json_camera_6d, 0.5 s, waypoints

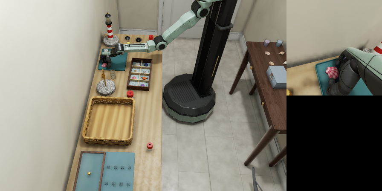R -337 -271 2136, -23 74 63, -64 -60 48, 33, tips 21 21 133, 21 93 134, 8 52 89, -13 48 80. Base. Camera 1522, 0 -62 -79
{"arm": {"position": [-0.337, -0.271, 2.136], "rotation": [-0.734, 0.290, -0.615, -0.638, -0.604, 0.477], "gripper": 0.033, "thumb": [0.021, 0.021, 0.133], "index": [0.021, 0.093, 0.134], "middle": [0.008, 0.052, 0.089], "ring": [-0.013, 0.048, 0.080]}, "base": [0.000, 0.000, 0.000]}

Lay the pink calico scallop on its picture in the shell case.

{"arm": {"position": [-0.340, -0.260, 2.144], "rotation": [-0.734, 0.286, -0.616, -0.639, -0.599, 0.483], "gripper": 0.034, "thumb": [0.021, 0.021, 0.133], "index": [0.021, 0.093, 0.134], "middle": [0.008, 0.052, 0.089], "ring": [-0.013, 0.048, 0.080]}, "base": [0.000, 0.000, 0.000]}
